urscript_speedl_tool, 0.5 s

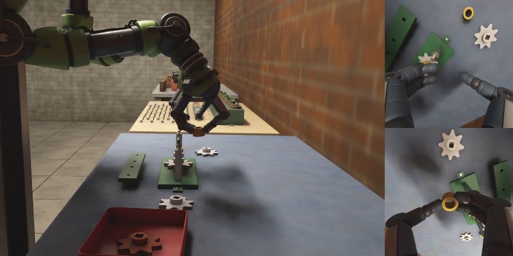R 20 179 886, 0 100 -1, -96 1 29, 18, tips 0 -17 128, 12 17 130, -12 18 131. L 3 184 1120, 0 100 -1, 79 1 61, 35, tips 0 26 129, 12 -26 130, -12 -26 130. Base. Camera 320, 0 18 98, 100 -2 0

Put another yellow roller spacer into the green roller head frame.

speedl(in_tool([-0.120, 0.100, 0.018, 0.00, -0.01, -0.25]), a=5) # right
rq_move(249) # right
set_thumb([0.000, 0.000, 0.000]) # right
set_index([0.000, 0.000, 0.000]) # right
set_middle([0.000, 0.000, 0.000]) # right
speedl(in_tool([0.089, 0.161, 0.060, 0.00, 0.00, 0.03]), a=5) # left
rq_move(183) # left
set_thumb([0.000, 0.000, 0.000]) # left
set_index([0.000, 0.000, 0.000]) # left
set_middle([0.000, 0.000, 0.000]) # left
set_base([0.000, 0.000, 0.000])
